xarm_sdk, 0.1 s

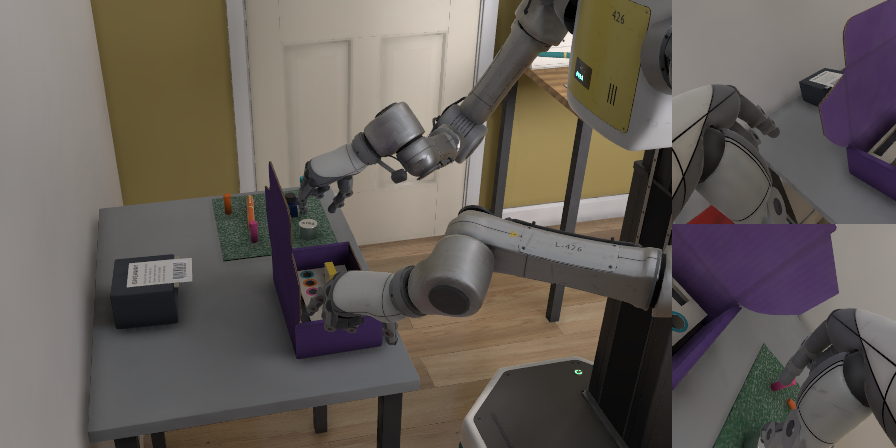R 606 -133 107, 17 -31 -93, 99 5 16, 25, tips 14 22 134, 16 79 136, 7 47 80, -11 43 72. L 652 327 185, 3 -42 -91, -89 40 -21, 74, tips 9 10 133, 16 -112 134, 7 -47 80, -11 -43 72. Base. Camera 870 1214 898, -18 -84 -52, -98 22 0
right.set_servo_cartesian([606.5, -133.5, 107.4, 170.3, 18.5, 89.6])
right.set_gripper_position(203)
right.move_thumb(13.9, 22.3, 134.2)
right.move_index(16.3, 79.2, 135.7)
right.move_middle(7.1, 47.2, 79.9)
right.move_ring(-10.9, 43.1, 71.5)
left.set_servo_cartesian([651.5, 326.5, 185.0, -167.0, -21.5, -118.7])
left.set_gripper_position(603)
left.move_thumb(8.7, 10.2, 133.0)
left.move_index(16.5, -112.3, 134.0)
left.move_middle(7.1, -46.9, 79.9)
left.move_ring(-10.6, -43.2, 71.6)
base.move(0.0, 0.0, 0.0)

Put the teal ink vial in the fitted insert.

right.set_servo_cartesian([603.0, -186.0, 107.7, 169.4, 18.8, 89.3])
right.set_gripper_position(201)
right.move_thumb(14.1, 21.8, 134.2)
right.move_index(16.2, 79.3, 135.7)
right.move_middle(7.0, 47.2, 79.9)
right.move_ring(-10.9, 43.1, 71.6)
left.set_servo_cartesian([651.6, 326.5, 184.8, -167.1, -21.5, -118.7])
left.set_gripper_position(600)
left.move_thumb(8.8, 9.9, 133.1)
left.move_index(16.4, -112.5, 134.8)
left.move_middle(7.1, -46.9, 79.8)
left.move_ring(-10.4, -42.4, 72.3)
base.move(-0.1, 0.1, 0.0)
